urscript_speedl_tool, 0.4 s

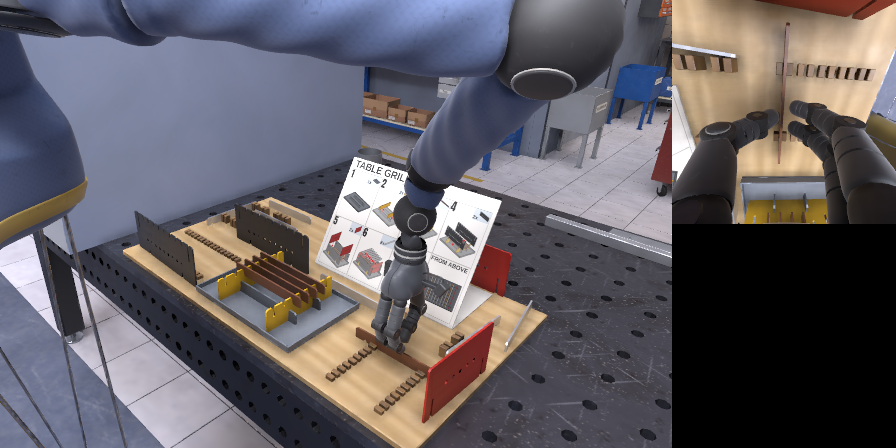R 139 653 838, -4 100 -4, -68 -5 -73, 12, tips 0 -18 176, 15 16 178, -15 16 178. Base. Camera 725, 1 44 90, 100 -2 0

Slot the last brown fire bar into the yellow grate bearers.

speedl(in_tool([0.003, -0.002, 0.045, 0.00, 0.00, 0.00]), a=5)
rq_move(234)
set_thumb([0.000, 0.000, 0.000])
set_index([0.000, 0.000, 0.000])
set_middle([0.000, 0.000, 0.000])
set_base([0.000, 0.000, 0.000])
